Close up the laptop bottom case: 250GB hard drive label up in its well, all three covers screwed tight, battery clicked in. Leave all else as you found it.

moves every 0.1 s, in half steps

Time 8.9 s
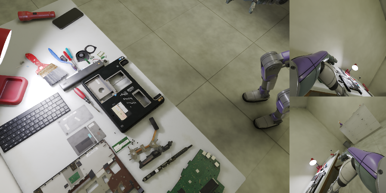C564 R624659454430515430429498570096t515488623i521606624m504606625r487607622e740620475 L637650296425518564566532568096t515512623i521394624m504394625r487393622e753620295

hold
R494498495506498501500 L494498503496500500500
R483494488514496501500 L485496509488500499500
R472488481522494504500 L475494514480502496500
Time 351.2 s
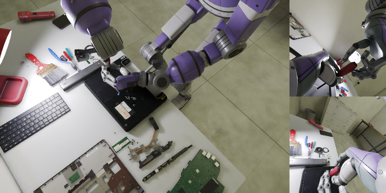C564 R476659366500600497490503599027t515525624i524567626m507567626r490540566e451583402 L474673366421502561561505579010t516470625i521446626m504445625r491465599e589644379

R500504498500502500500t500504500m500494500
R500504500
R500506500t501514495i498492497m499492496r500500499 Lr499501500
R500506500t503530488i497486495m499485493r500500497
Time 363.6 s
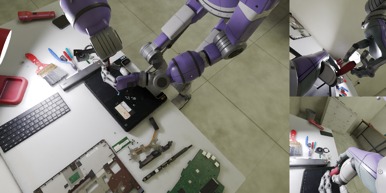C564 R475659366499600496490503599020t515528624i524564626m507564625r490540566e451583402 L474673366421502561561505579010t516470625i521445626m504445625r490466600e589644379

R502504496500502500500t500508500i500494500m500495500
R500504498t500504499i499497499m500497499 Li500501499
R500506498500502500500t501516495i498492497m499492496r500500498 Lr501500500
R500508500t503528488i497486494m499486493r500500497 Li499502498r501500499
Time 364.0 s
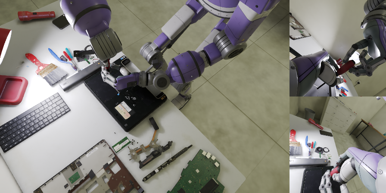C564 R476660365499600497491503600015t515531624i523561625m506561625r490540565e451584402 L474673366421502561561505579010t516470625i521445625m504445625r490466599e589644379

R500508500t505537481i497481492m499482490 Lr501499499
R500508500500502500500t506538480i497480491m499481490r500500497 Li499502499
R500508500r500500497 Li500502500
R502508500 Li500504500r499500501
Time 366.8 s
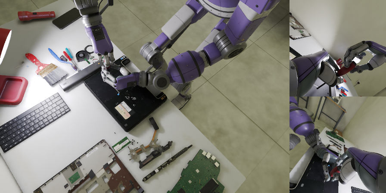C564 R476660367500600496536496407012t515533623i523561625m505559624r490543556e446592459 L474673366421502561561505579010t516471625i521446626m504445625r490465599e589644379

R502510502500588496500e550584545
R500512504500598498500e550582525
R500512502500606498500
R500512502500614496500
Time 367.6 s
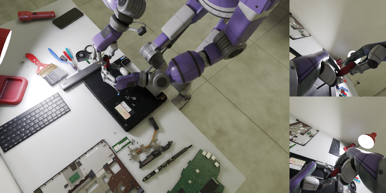C564 R476661367500600494407498462010t504534621i523556624m506563625r490543556e470628449 L474673366421502561561505579010t516471625i521446626m504445625r490465599e589644379

R504510502502534500500t516533484i497485493m499480490
hold
Rt519533485i498487494
hold
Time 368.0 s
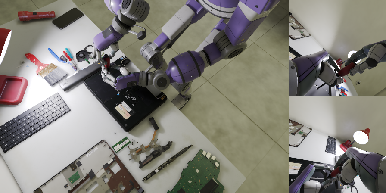C564 R476661367499600495405497469011t505534622i524556623m508563624r490543556e473631446 L474673366421502561561505579010t516471625i521446626m504445625r490465599e589644379

Rt520533485
hold
Rt519532485
hold
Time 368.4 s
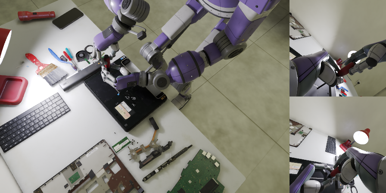C564 R476661367499600495405497469011t508533622i525557624m508562624r490543556e473631446 L474673366421502561561505579010t516471625i521446626m504445625r490465599e589644379

Rt519531486m497481491
Ri497489495
Rt510532484i497488495 Lt500499499
Rt506535482i497485494m501481491 Lt500498499
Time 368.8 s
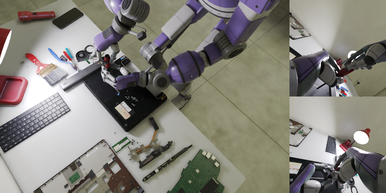C564 R476661367499600495405497469007t523534623i524555623m503558623r490543556e473631446 L474673366421502561561505579011t516471625i521446626m504445625r490465599e589644379

Rt502534483i496484494m502483493
Rt499533484
Rt496531486i496486494m497484492 Lt500499500
R502506500502490498500t497525490i500490496m498487493r500501499 Lt500500501
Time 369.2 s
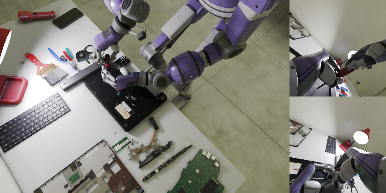C564 R476661367498600495405497469008t522533623i521555624m506559625r490543556e473631446 L474673366421502561561505579011t516471624i521446626m504445625r490465599e589644379

R502506496502462500500t497521492i501492497m499488494
R502504496502444502500t497519493i500493498m500489495 Lt499500501
R502504498502460500500t496518494i499494498m500490496 Lt500498500
Rt495518494 Lt500499499
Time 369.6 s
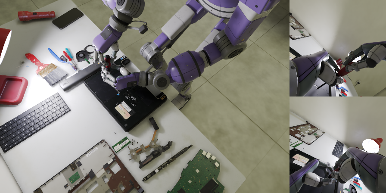C564 R477661366499600496418497443009t522533623i523555624m506559624r490544555e468627451 L474673366421502561561505579010t516471625i521446626m504445625r490465599e589644379

Rt494519494
Ri499494498
hold
R500500500500500500500t493518493
hold
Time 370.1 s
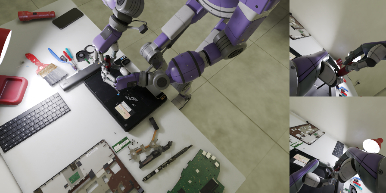C564 R477661366499600496418497443009t521533624i523555624m506559625r490544555e468627451 L474673366421502561561505579010t516470624i521446626m504445625r490465599e589644379

Rt492518493i499495498
hold
R500502500t495513496i499497499m500492497
R500504502500498500500t499504499i500499500m500497499
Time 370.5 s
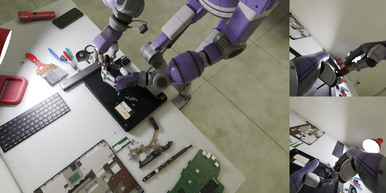C564 R477661366499600496418497443009t519533624i523555624m506560625r490544555e468627451 L474673366421502561561505579010t516470624i521446626m504445625r490465599e589644379

Rt501499500i500501500m500500499
R502506502500496500500t501499500i500501500m500501500
Rt500498500i500502500m500502500
Rt500498500i500503500m500502500
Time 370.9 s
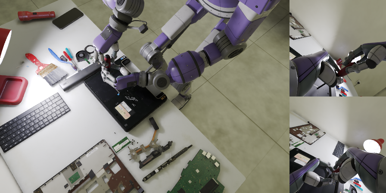C564 R477661366499600496419496442013t520530624i523556624m506562625r490544555e468626452 L474673366421502561561505579010t516471625i521446626m504445625r490465599e589644379

R498498500500488500500t498494500i500509500m500507500r500499502 Lt500499500
R498494502500448502500t497489500i500515501m500512500r500499505
R495492506502410502500t497491500i500514501r500499506
R497490508502390502500t497495500r500499505e435400564
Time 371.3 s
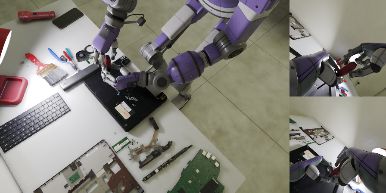C564 R476661367499600497444497417035t517521624i524570625m506573625r490542560e462618459 L474673366421502561561505579009t516470624i521446626m504445625r490465599e589644379

R497488506500388502500t498498500r500499505e439398544
R496490504498396502500r500498504e450410521
R496496502498404502500i500501500r500499503
R498496500498410502500r500499502
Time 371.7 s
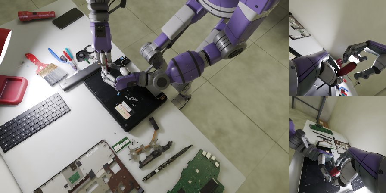C564 R476659368499600496516497401040t516519624i523574625m506574625r490540565e451601464 L474673366421502561561505579009t516470624i521446626m504445625r490465599e589644379

R496496498500412502500
R498498498500414502500
R498500498500404502500
R500500498502396502500e484498420
